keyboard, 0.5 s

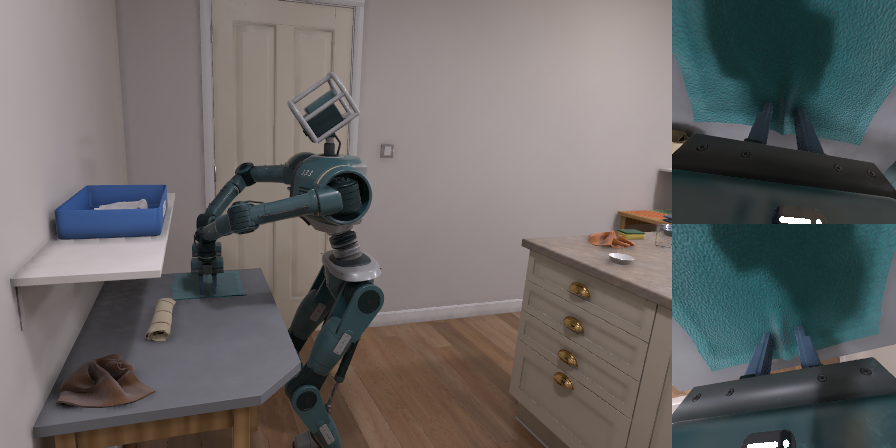R -490 650 1740, -1 100 -2, -97 -1 -24, 31. L -437 650 1555, 0 100 0, 97 0 25, 31. Base. Camera 1426, 1 24 97, 100 -4 0

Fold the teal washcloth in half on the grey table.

R> w1 x11 L> d1 x10
